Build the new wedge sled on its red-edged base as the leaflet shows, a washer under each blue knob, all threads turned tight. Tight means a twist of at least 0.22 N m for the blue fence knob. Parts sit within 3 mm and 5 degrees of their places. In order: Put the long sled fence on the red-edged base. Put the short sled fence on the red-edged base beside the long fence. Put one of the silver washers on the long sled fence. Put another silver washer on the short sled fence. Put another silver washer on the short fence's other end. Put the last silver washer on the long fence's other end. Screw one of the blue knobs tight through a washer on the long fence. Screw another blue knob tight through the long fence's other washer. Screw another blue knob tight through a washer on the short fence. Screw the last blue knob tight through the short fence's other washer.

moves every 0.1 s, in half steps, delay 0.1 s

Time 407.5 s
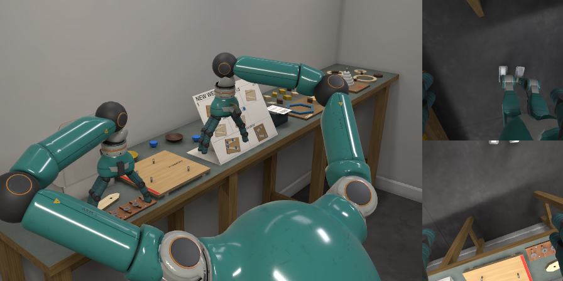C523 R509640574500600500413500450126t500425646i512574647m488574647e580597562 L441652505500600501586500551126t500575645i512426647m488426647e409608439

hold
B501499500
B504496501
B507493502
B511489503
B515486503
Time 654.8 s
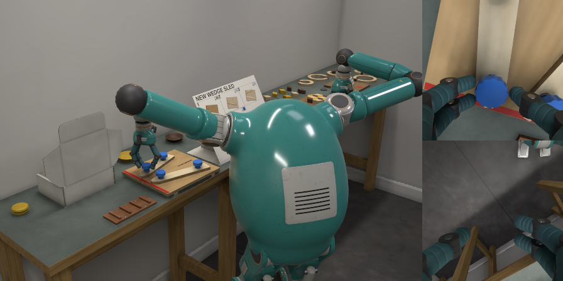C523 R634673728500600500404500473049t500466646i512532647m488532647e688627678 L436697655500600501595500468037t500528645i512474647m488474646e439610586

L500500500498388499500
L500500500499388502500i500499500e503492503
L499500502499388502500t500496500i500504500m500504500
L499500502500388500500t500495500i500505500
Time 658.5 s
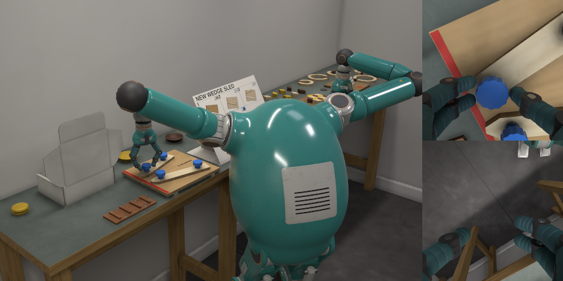C523 R634673728500600500404500473049t500466646i512532647m488532647e688627678 L436698655500600501587500550037t500528645i512474646m488474646e439608587

L500500500499396502500t500496500m500504500
L500500500499434502500t500498500i500501500m500500501
L498500499500484500500t500491497i500506498m500505499
L498500499500542500500t500484494i500511496m500510497e496512492
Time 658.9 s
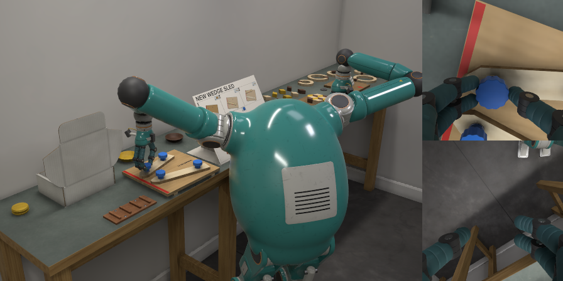C523 R634673728500600500404500473049t500466646i512532647m488532647e688627678 L436698655499600500544500590031t500525645i512477647m488476646e440606588

L500500500500588500500
L501500498500608500500t500483495i500512497m500511497
L501500498501612498500t500486496i500510498m500509498
L501500498501614498500t500490497i500508498m500506498
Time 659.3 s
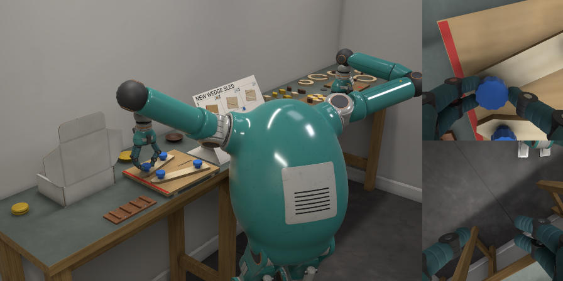C523 R634673728500600500404500473049t500466646i512532647m488532647e688627678 L436698655500600500589500546028t500523645i512479646m488478646e439608587

L499500497500614500500t500489497e496514492
L499502497500614500500t500491498i500507499m500505499
L499500497501612498500i500507498
L499500497501612498500t500490497
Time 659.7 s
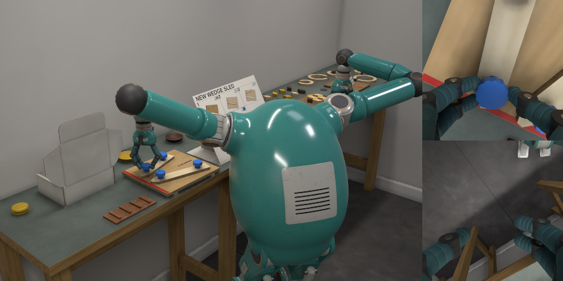C523 R634673728500600500404500473049t500466646i512532647m488532647e688627679 L436698655500600500593500464028t500524645i512478646m488478646e439610586

L499502497500612500500m500506499
L499502497500612500500e493512495
L499502497500606500500t500494498i500506499m500504499
L498502499500566500500t500498500i500502500m500502500
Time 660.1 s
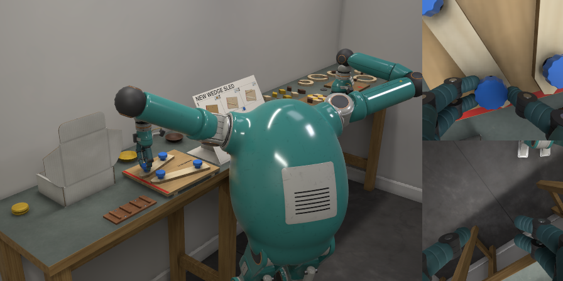C523 R634673728500600500404500473049t500466646i512532647m488532647e688627678 L436698655500600500537500407028t500523645i512478646m488477646e438612585

L498502499500522500500t500501500i500499500m500499500
Lt500503500i500498500m500498500
Lt500504500i500497500m500497500
L500500500t500503500
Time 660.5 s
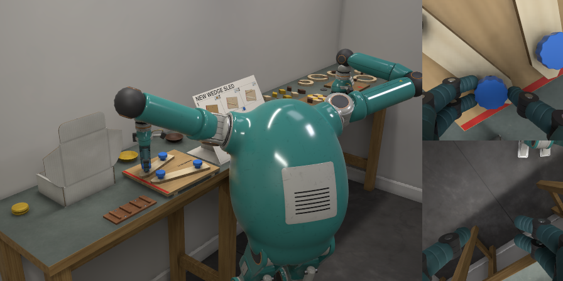C523 R634673728500600500404500473049t500466646i512532647m488532647e688627678 L436698655500600500518500402033t500525645i512475647m488476647e438613585

hold
hold
Li500499500
Lm500499500
L502500501
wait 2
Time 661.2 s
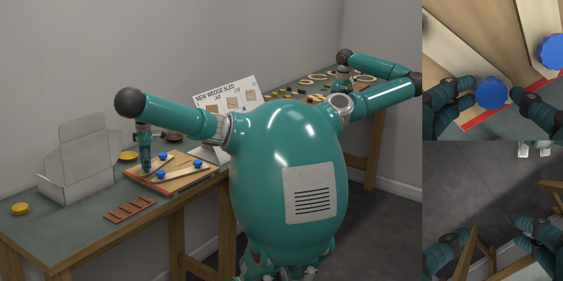C523 R634673728500600500404500473049t500466646i512532647m488532647e688627678 L436698655500600500518500402037t500528645i512473647m488473647e438613585

hold
L500500500498454499500
L500498500498408499500
L500498500500388500500e504494499
L500498500500386500500
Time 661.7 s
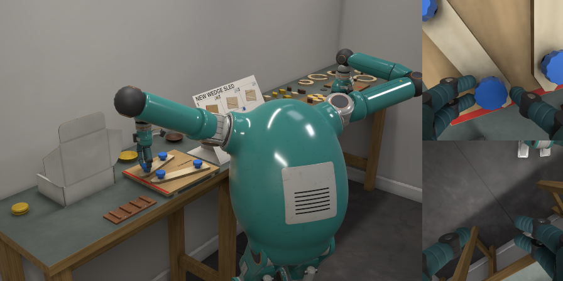C523 R634673728500600500404500473049t500466646i512532647m488532647e688627678 L436698655501600500549499413037t500528645i512473647m488473647e438612586

L500500500500388500500
L500500500499388502500
L502500501499388502500e503494503
L500500500500388500500
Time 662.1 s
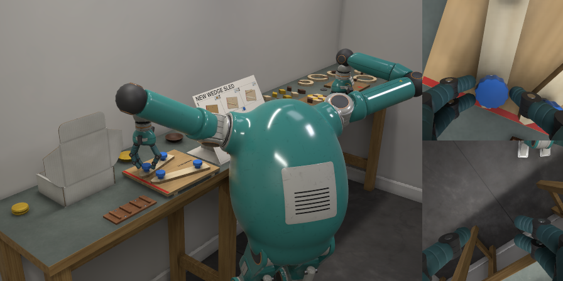C523 R634673728500600500404500473049t500466646i512532647m488532647e688627678 L436698655500600500598500479037t500528645i512473647m488473647e439610586

L499500502500388500500
L499500502500388500500t500496500i500505500m500504500
L499502502500386500500t500496499i500503499m500503499
L498500499500394500500t500489497i500509498m500509498e502494505
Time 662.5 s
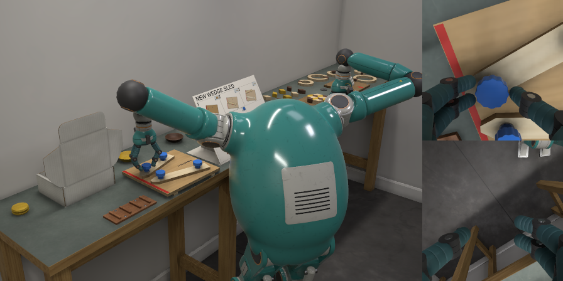C523 R634673728500600500404500473049t500466646i512532647m488532647e688627678 L436698655500600501582500558036t500527645i512474647m488474647e440607587

L498500499500434500500t500498500i500502500m500502500
L498500499500486500500t500491498i500507499m500506499
L500500500500544500500t500484494i500512496m500510497
L500500500500588500500t500482494i500513496m500511497
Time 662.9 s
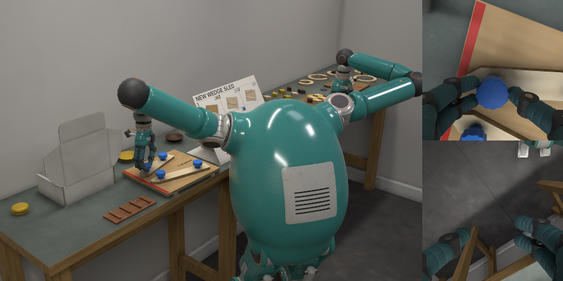C523 R634673728500600500404500473049t500466646i512532647m488532647e688627678 L436698655500600501545499589030t500525645i512477647m488478646e440606588

L501500498500608500500t500484494
L501500498500612500500t500486496i500511497m500509498
L501500498500614500500t500487496i500510497m500508498e495516492
L501500498500614500500i500509497
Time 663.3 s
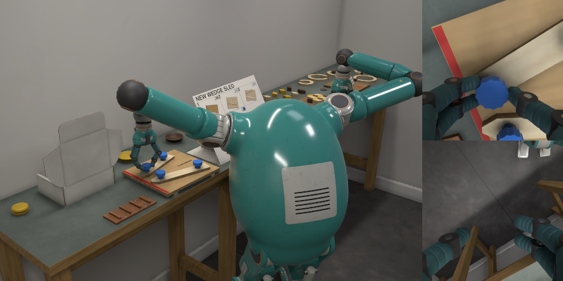C523 R634673728500600500404500473049t500466646i512532647m488532647e688627678 L436698655500600500593500536028t500524645i512478646m488479646e439608587

L501502498501614498500t500488497i500509498m500507498
L501502498501614498500t500489497i500508498
L501500498500614500500t500490497m500506498
L499502497500612500500t500491497e495512496
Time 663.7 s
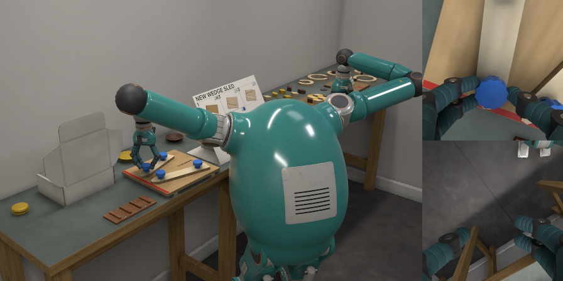C523 R634673728500600500404500473049t500466646i512532647m488532647e688627678 L436698655500600500589500454028t500523645i512478647m488478646e438610586

L499502497501614498500i500508498
L499500497501606498500t500494498i500506498m500505499
L501502498500566500500t500498500i500502500m500502500
Lt500501500i500499500m500499500
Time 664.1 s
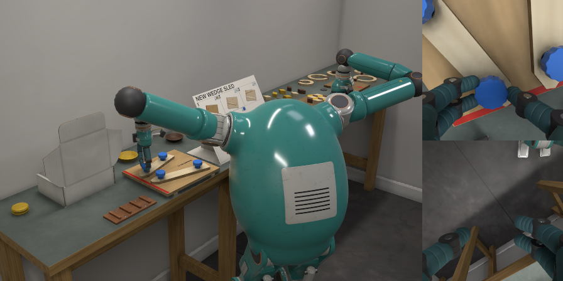C523 R634673728500600500404500473049t500466646i512532647m488532647e688627678 L436698655501600500527500404029t500523645i512477647m488478646e438612585

L501500498500504500500t500502500i500498500m500498500
Lt500504500i500497500m500497500
Lt500503500
hold
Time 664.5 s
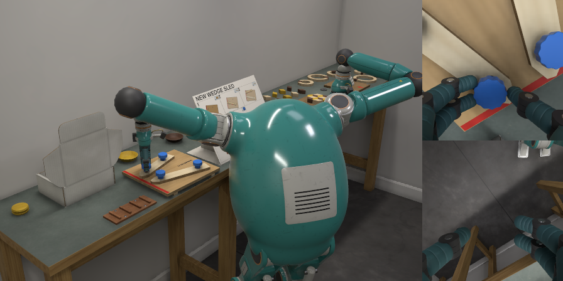C523 R634673728500600500404500473049t500466646i512532647m488532647e688627678 L436698654500600500517500401034t500525645i512474647m488475646e438612585

L499500502500492500500
L499500502498454499500
L499500502497412501500e499498504
L499500502499392502500
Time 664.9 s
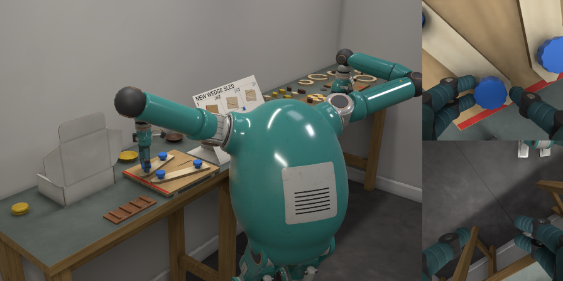C523 R634673728500600500404500473049t500466646i512532647m488532647e688627678 L436698655501600500531500405037t500527645i512473647m488474646e438612585

L502498501500388500500t500501500m500499500
L500498500500386500500e504492501
L499500502500386500500
L499502502500388500500
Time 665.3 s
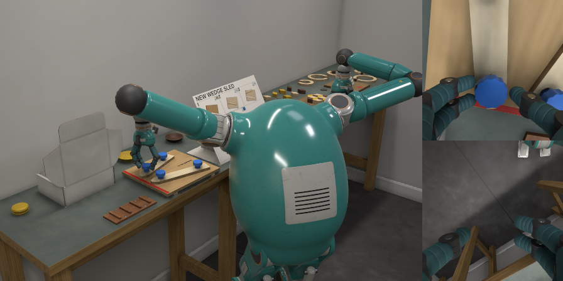C523 R634673728500600500404500473049t500466646i512532647m488532647e688627678 L436698655501600500591499458037t500528645i512473647m488473646e438611586

L500500500499388502500
L502500501499388502500e502492505
L502500501500388500500t500496500i500505500m500504500
L499500502500386500500t500495500
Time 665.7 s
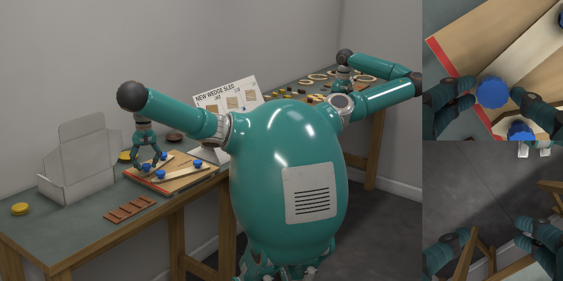C523 R634673728500600500404500473049t500466646i512532647m488532647e688627678 L436698655500600500592500539038t500528645i512473647m488473646e439608587

L497500501498394499500t500495500m500504500
L497500501500434500500t500496499i500503499
L498500499500484500500t500489496i500508497m500507498
L501500498500542500500t500485494i500511496m500511496e496510494
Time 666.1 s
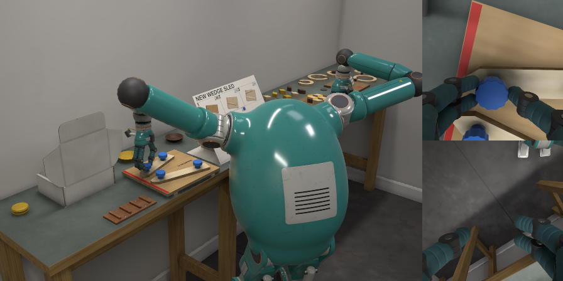C523 R634673728500600500404500473049t500466646i512532647m488532647e688627678 L436698655500600500545499589031t500525646i512477647m488476646e440606588

L501500498500588500500t500487495i500509497m500509497
L501500498500608500500t500487496i500510498m500509498
L501500498500612500500t500488497i500508498m500508498
L501500498500612500500t500487496i500509498m500509498e496514492
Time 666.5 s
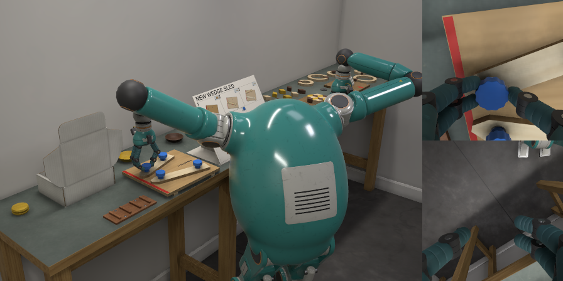C523 R634673728500600500404500473049t500466646i512532647m488532647e688627678 L436698655500600500584500555028t500524645i512479646m488478646e439608588

L501500498501612498500t500490497i500507498m500507498
L499500497501612498500t500489497
L499500496500612500500t500491498i500506499m500506499
L499500497500614500500t500493498i500505499m500504499
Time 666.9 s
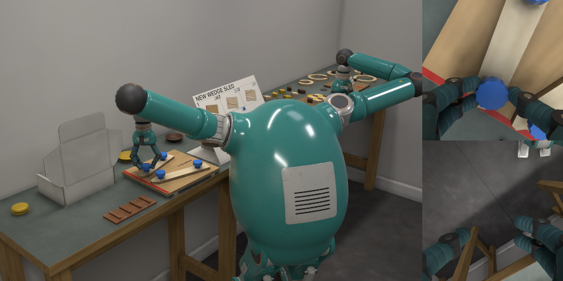C523 R634673728500600500404500473049t500466646i512532647m488532647e688627679 L436698655501600500597499475028t500524645i512479646m488478646e438610586

L499502497501612498500t500492498m500505499e493512495
L498502499501612498500i500506498
L498502499500604500500t500494498i500505499m500504499
L498502499500564500500t500498500i500502500m500501500
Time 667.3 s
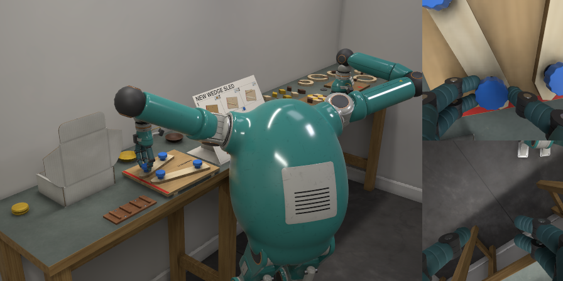C523 R634673728500600500404500473049t500466646i512532647m488532647e688627678 L436698655501600500546500411029t500524645i512478647m488478646e437612585

L498500499500522500500t500501500i500499500m500499500
Lt500502500i500498500m500498500
Lt500503500i500497500m500497500
Lt500503500i500497500m500497500
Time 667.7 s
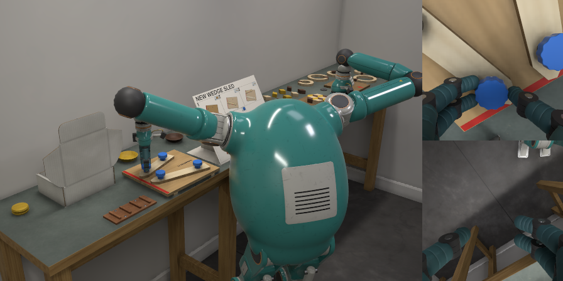C523 R634673728500600500404500473049t500466646i512532647m488532647e688627678 L436698655500600500519500402032t500526646i512476647m488476646e437613585

Lm500498500
Li500498500
hold
L501500498
L501500498500498500500
L501500498500490500500
L500498500500454500500
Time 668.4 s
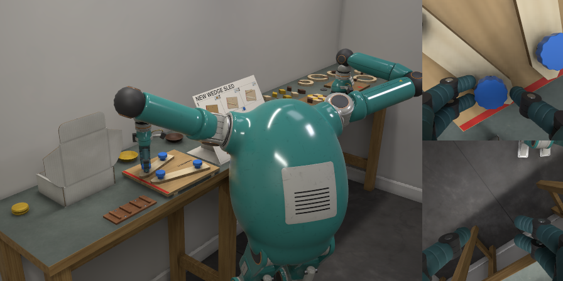C523 R634673728500600500404500473049t500466646i512532647m488532647e688627678 L436698654500600500520500402038t500528646i512473647m488474646e437612585

L500498500500414500500e502498501
L500500500499394502500
L501500503499388502500
L501500503500388500500
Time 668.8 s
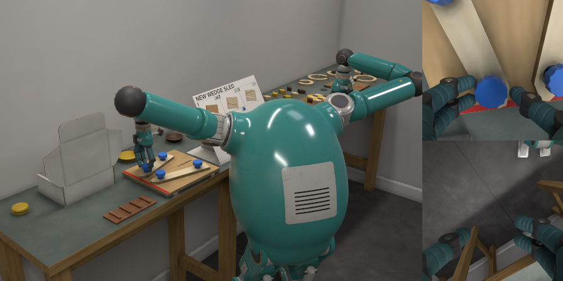C523 R634673728500600500404500473049t500466646i512532647m488532647e688627678 L436698654500600500567500426038t500528646i512473647m488474646e438611585

L499500502500388500500e504494501
L500500500500388500500
L500500500500388500500
L500500500499388502500
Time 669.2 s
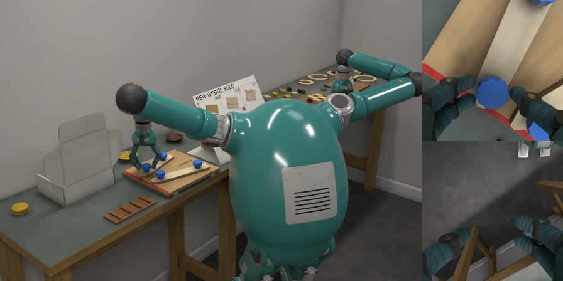C523 R634673728500600500404500473049t500466646i512532647m488532647e688627679 L436698655500600500600500500038t500528646i512473647m488474646e439610586

L499500502499388502500t500495500i500505500m500504500e500494506
L499500502500388500500t500496499i500504499m500502500
L499500502500396500500t500488496i500510497m500509498
L500500500500434500500t500481493i500514495m500514496
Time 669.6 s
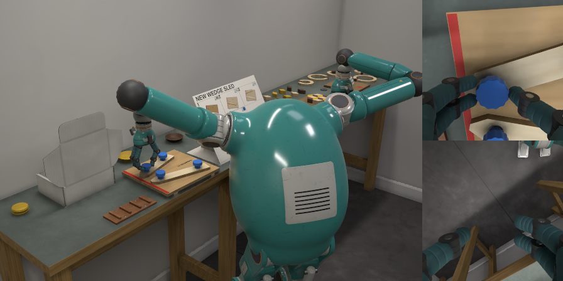C523 R634673728500600500404500473049t500466646i512532647m488532647e688627678 L436698655500600500567500574033t500526646i512476647m488476646e439607587

L498500499500482500500t500484495i500511497m500511497
L498500499500542500500i500512497m500510497
L501500498500588500500i500511497
L501500498500612500500t500486495m500509497e495514492
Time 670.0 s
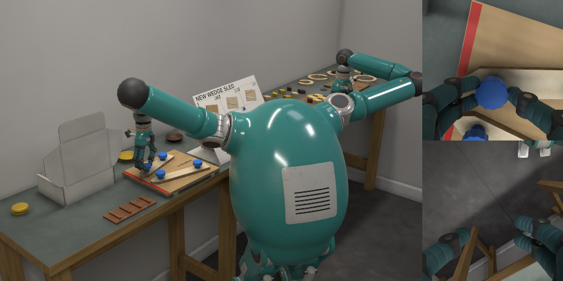C523 R634673728500600500404500473049t500466646i512532647m488532647e688627678 L436698655500600500554500584028t500523645i512478646m488478646e440607588

L501502498500614500500t500486496m500508498
L499502497501614498500t500487496i500510498
L499500497501614498500i500509498
L499502497500614500500t500488496m500507498e496514494
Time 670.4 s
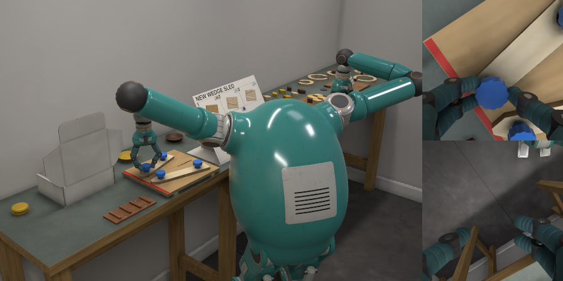C523 R634673728500600500404500473049t500466646i512532647m488532647e688627678 L436698655500600500599500517028t500524645i512478646m488479646e439609587

L499502497500614500500
L499500497500612500500
L499502497500614500500t500489497i500508498
L499502497500614500500
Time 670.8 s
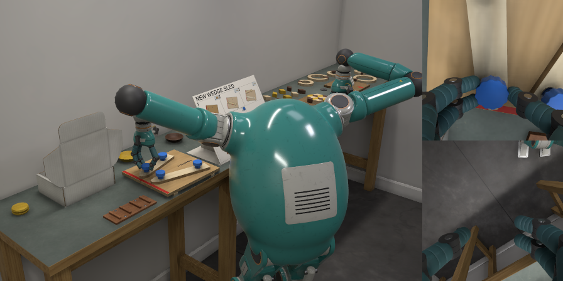C523 R634673728500600500404500473049t500466646i512532647m488532647e688627678 L436698655500600500578500437028t500524645i512478646m488478646e438611586

L499502497500604500500t500492498i500506498m500505499e495512496
L499502497500566500500t500497499i500502499m500502499
Lt500501500i500499500m500499500
L500502500498504499500t500503500i500499500m500498500
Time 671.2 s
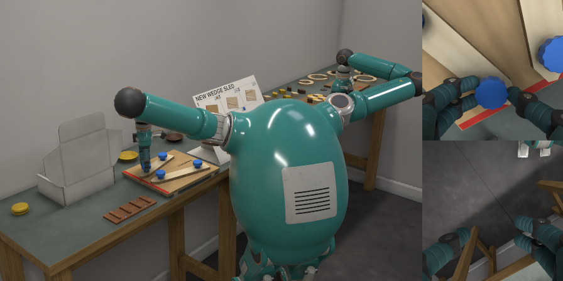C523 R634673728500600500404500473049t500466646i512532647m488532647e688627678 L436698654500600500520500402029t500523645i512477646m488477646e438613585

L500500500t500503500i500498500m500498500
hold
hold
L500500500500452500500
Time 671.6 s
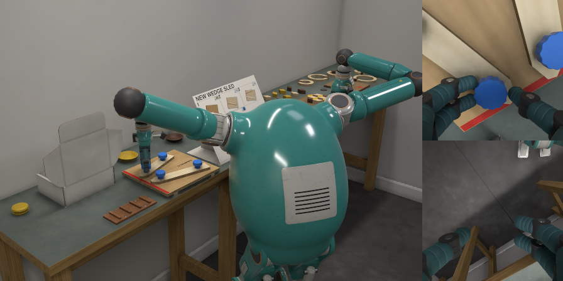C523 R634673728500600500404500473049t500466646i512532647m488532647e688627678 L436698654500600499518499402035t500526645i512474646m488475646e437613585

L500498500500406500500
L500498500500390500500
L500500500500388500500i500499500m500499500e504494499
L501500503500386500500t500501500
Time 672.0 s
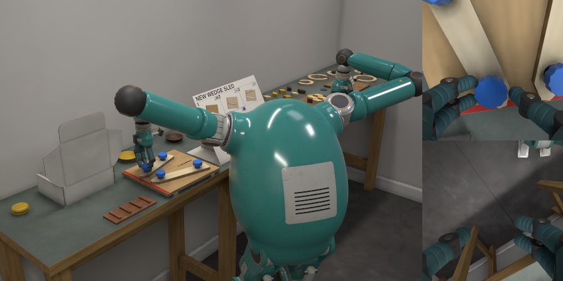C523 R634673728500600500404500473049t500466646i512532647m488532647e688627678 L436698654500600500566500425035t500527645i512474646m488475646e438611586

L501500503499388502500
L500500500499388502500
L500500500500388500500e503494503
L499500502500388500500m500499500
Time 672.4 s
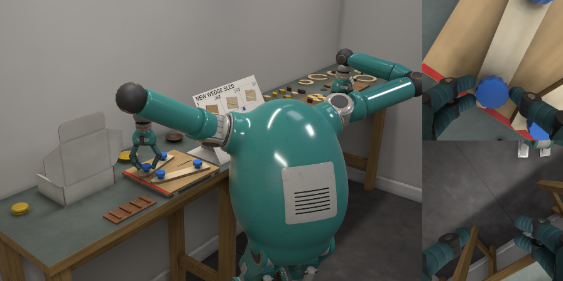C523 R634673728500600500404500473049t500466646i512532647m488532647e688627678 L436698655500600500600500499037t500528645i512473646m488474646e439609587

L499500502499388502500t500497500i500504500m500503500
L499500502499386502500t500496500i500505500m500504500
L499500502500396500500t500496500e502492505
L498500499500434500500t500498500i500501500m500501500
